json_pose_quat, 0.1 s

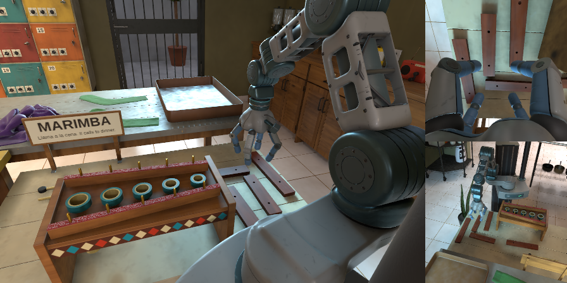R 397 -309 873, 0 1 -100, 91 42 1, 83, tips 0 -51 158, 50 0 157, 0 51 157, -51 0 157. Base. Camera -37 239 1302, 66 -57 -49, -64 -77 2
{"arm": {"position": [0.397, -0.309, 0.873], "rotation": [0.001, -0.540, -0.842, -0.004], "gripper": 0.083, "thumb": [0.000, -0.051, 0.158], "index": [0.050, 0.000, 0.157], "middle": [0.000, 0.051, 0.157], "ring": [-0.051, 0.000, 0.157]}, "base": [0.000, 0.000, 0.000]}

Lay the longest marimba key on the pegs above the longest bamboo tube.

{"arm": {"position": [0.404, -0.356, 0.848], "rotation": [-0.003, -0.540, -0.842, -0.003], "index": [0.051, 0.000, 0.157]}}
